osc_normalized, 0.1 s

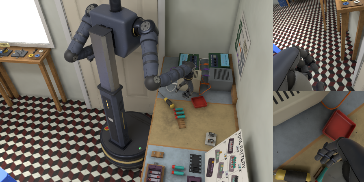R 114 -444 102, -47 44 -77, 51 -57 -64, 46, tips 15 15 124, 21 75 125, 4 76 125, -12 77 122, -28 79 109. L 94 391 84, 28 31 -91, 74 -67 0, 11, tips 17 -28 106, 18 -66 108, 7 -43 74, -10 -40 66, -21 -39 60. Base. Camera -1009 -1029 1311, 55 48 -68, 60 -79 -7

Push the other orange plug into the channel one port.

[-0.060, 0.084, -0.036, -0.020, -0.113, 0.110, 0.10, 0.000, 0.037, 0.000, 0.000, -0.011, -0.002, 0.000, 0.000, 0.000, 0.000, 0.000, 0.000, 0.000, 0.000, 0.000, 0.000, 0.000, 0.000, 0.000, 0.000, 0.000, 0.76, 0.000, 0.000, 0.000, 0.000, 0.000, 0.000, 0.000, 0.000, 0.000, 0.000, 0.000, 0.000, 0.000, 0.000, 0.000, 0.000, 0.000, 0.000]
